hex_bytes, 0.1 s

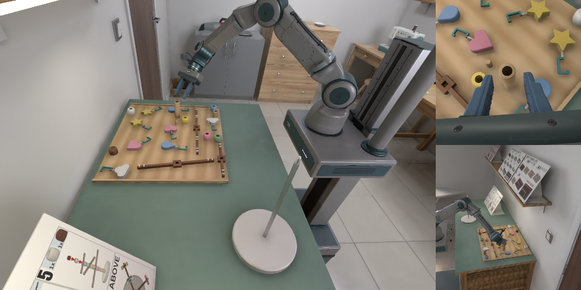R -134 477 921, -42 75 -51, -78 -1 63, 38. Base. Camera 597, 5 64 77, 100 -8 0

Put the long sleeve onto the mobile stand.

7EB803894800800800A7B800800800
